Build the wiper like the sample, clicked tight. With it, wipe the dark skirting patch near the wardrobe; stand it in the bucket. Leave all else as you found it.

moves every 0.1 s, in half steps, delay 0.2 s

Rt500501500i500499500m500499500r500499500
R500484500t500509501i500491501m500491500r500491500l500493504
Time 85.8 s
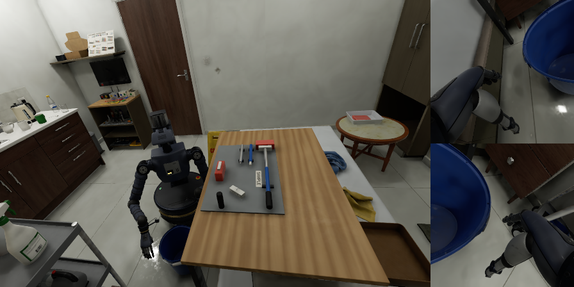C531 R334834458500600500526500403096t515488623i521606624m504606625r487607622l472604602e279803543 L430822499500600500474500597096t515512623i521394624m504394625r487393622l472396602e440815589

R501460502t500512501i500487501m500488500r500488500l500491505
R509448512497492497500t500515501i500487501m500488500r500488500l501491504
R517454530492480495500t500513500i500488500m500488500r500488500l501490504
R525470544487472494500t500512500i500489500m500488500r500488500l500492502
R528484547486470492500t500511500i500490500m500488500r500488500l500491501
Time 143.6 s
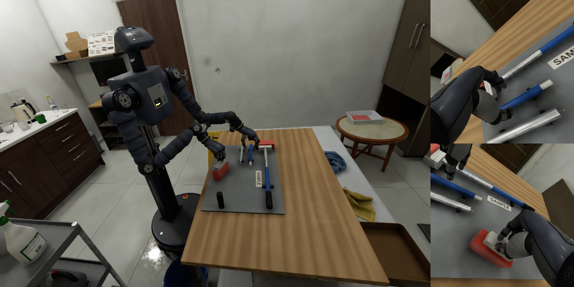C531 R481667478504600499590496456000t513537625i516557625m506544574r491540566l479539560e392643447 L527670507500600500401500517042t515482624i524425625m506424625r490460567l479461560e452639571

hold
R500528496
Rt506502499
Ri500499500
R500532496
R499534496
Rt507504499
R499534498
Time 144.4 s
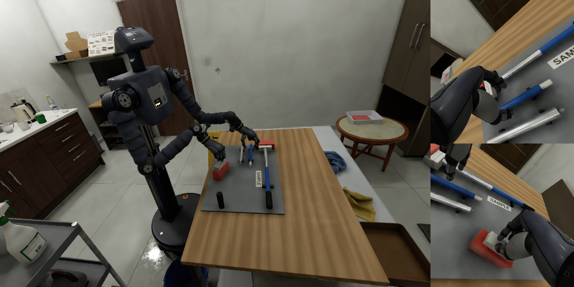C531 R481667478505600499590495456000t513536624i516555625m506544574r491540566l479539560e392643447 L527670507500600500401500517042t515482624i524425625m506424625r490460567l479461560e452640571

Rt507505500
Rt508505500
R499530498t508506499 L506510498t500499500
R499514498501500502500 L508528497t500492499i500504499m500503499r500500498l500500499e507496512
R499496498500500500500t508499499i499506500 L508548497t500499500i500501500m500500501r500500499e511494519
R502472499t507488499i499516499 L506558500m500501501e505498513
R500448494500496500500t500476500i499524499 L502556499t500503501r500500501l501500500e495502504
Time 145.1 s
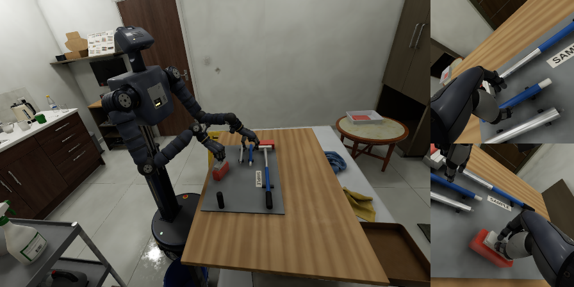C531 R481667477505600499590495456000t520539624i516557626m506544574r491540566l479539560e391643447 L528676506500600500401500517036t515478624i524427625m506426625r490460565l478461559e453639573

R495442476500486500500t495477501i500520500 L498542501e499500503
R495452453500476500500t494486500i500510500 L498526501t500496500i500504500m500506499e502496506
R497474439501470502500 L500514500t500495500m500506500e502496506
R497492435501466502500t498498500 Lt500495500i500504500m500505500
R497502435501464502500 L500504500t500496500i500504500m500505500
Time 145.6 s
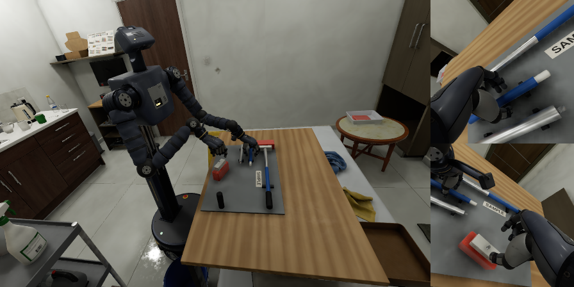C531 R481655469504600499595496470034t516513624i515581625m506544574r491540566l479539560e392639437 L528685507500600500401500517033t515478624i524429625m506430625r490460566l479461559e453639574

R495504436500466500500 Lt500496500i500504500m500505500
R495504436500466500500 L498500501t500496500i500504500m500505500
R496504437501466502500 Lt500496500i500504500m500505500
R497504435499466503500 Lt500496500i500504500m500505500
R497506435499466503500 Lt500496500i500504500m500505500
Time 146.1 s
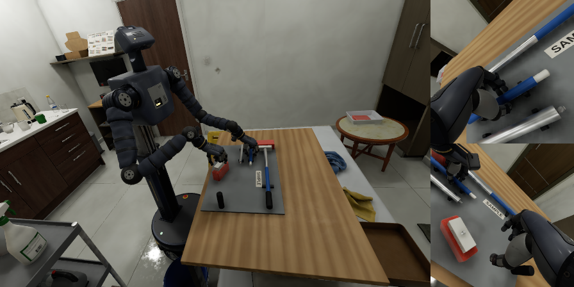C531 R480656452503600500600497502036t515512624i515581625m506544574r491540566l479539560e384630417 L528686506500600500401500517020t515472624i524435625m506438625r490460566l479461559e453639574

R495506436501466502500 Lt500501500i500505500m500500499
R496504437500466500500 Li500505500m500499499
R496504437501466502500 Lt500496499i500501500m500502499
R497504435501466502500 Lt501485496i499503498m500507498r500500498l500500499
R497504435501466502500 Lt502476493i498508497m500511496r500500497l500500497
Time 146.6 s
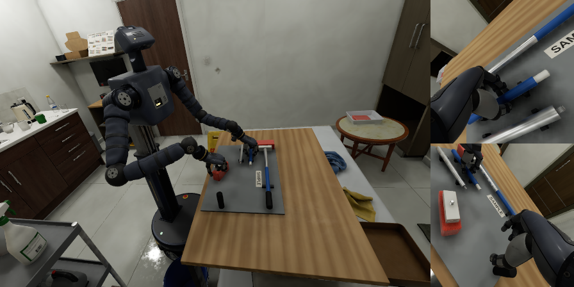C531 R479657434501600500594499534036t515512624i515581625m506544574r491540566l479539560e380617404 L528686506500600500401500517018t515472625i524440626m506439625r490460566l479461559e453639574

R496504437500466500500 Lt503473490i498512495m499513494r500500497
R496506437500466500500 Lm499513494r500500497l501500497
R496510442499468503500 Lt502475491m499514494r500500497
R497516458499476503500 Lr500500497l501499498
R500518477500484500500 Lr500500497l500499498
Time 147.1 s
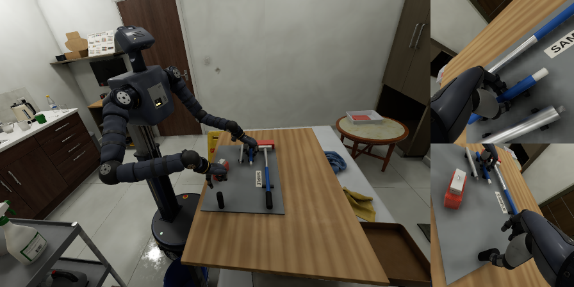C531 R478659417500600500580500560036t515512624i515581625m506544574r491540566l479539560e382611399 L528686506500600500401500517013t516468624i524440625m507440625r490460562l479461555e453639574

R498512490
Li498511496r500499497l500500498
hold
hold
Lr499499499l500499499
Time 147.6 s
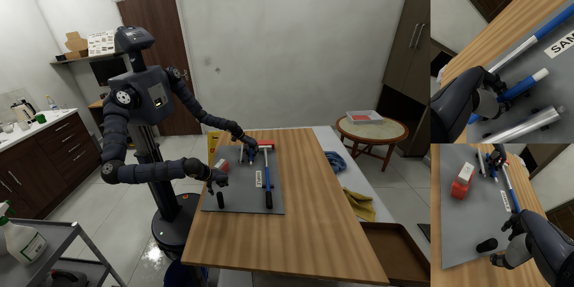C531 R478661414500600500575500566036t515512624i515581625m506544574r491540566l479539560e383611399 L528686506500600500401500517013t515468624i524440625m507441625r490459557l479460552e453639574

hold
L498500501
L496498501r500498499l500499499
hold
R500500500
hold
Rt500502500i500498500
